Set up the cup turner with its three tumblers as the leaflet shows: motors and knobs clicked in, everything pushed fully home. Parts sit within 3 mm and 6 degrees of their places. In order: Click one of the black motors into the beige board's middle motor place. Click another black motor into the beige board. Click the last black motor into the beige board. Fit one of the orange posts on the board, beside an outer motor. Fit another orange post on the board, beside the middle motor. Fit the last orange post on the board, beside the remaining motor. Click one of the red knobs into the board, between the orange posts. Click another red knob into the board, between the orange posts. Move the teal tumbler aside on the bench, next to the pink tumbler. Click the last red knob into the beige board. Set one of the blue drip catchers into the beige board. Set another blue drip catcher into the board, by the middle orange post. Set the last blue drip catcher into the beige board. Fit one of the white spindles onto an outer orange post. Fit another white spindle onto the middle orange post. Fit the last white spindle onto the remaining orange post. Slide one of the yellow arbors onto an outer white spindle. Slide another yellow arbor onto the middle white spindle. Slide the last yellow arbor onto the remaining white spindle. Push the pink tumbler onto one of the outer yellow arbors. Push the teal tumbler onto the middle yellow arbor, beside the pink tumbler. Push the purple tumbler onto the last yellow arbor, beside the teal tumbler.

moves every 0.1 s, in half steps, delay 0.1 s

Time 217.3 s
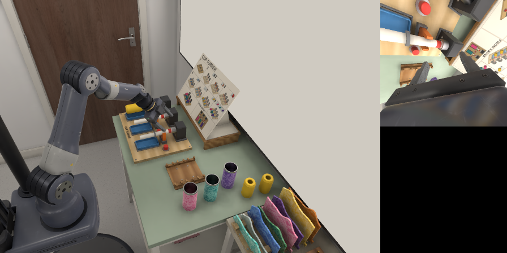C541 R487709498557581512543458580079e420611432

R591504440529546513500
R591504440529546513500
R591502440529546513500
R593502438529548513500
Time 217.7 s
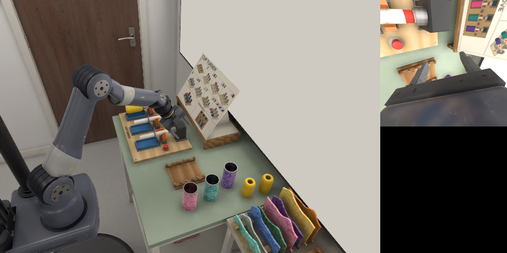C541 R507711485552584511571450549079e430613427

R591502440529546510500
R593502441530546509500
R591502443530544509500
R590502441531544507500
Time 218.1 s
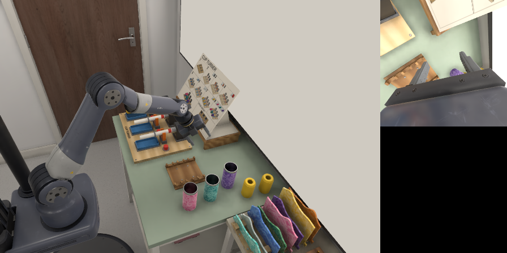C541 R528711473549586513586449510079e442617422

R591502440531544507500
R593502441531544507500
R593502441531544507500
R593502441531544507500
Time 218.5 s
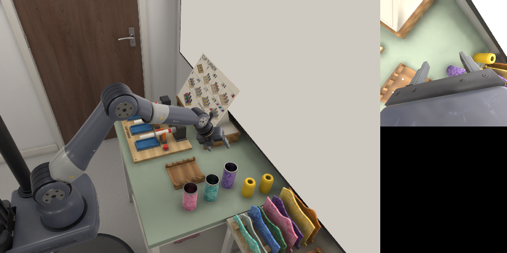C541 R548712460549586517585457469079e453624416

R594500443531544504500
R593500444533542503500
R591500443533540503500
R594500440533540503500
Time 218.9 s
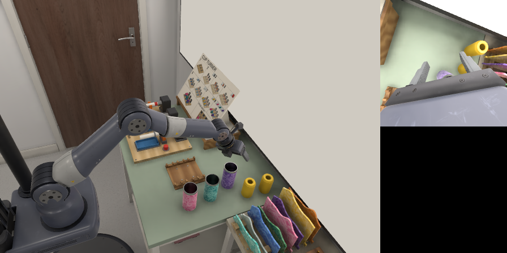C541 R569713447552583522571473435079e464634409

R594500443533540500500
R593502444533540500500
R583500449530536500500
R572500455524532501500
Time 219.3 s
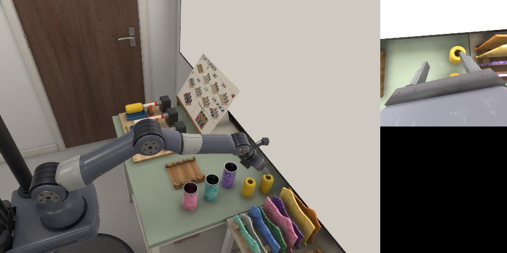C541 R589713435557578525548493413079e475650403

R551506468518522501500
R530514482511514500500
R514514491
R503512497501502499500
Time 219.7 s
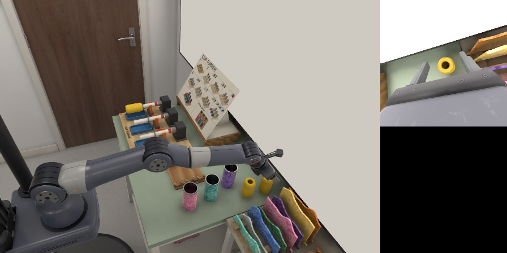C541 R597716431560576525537501407079e480663400

R499506499
hold
hold
hold
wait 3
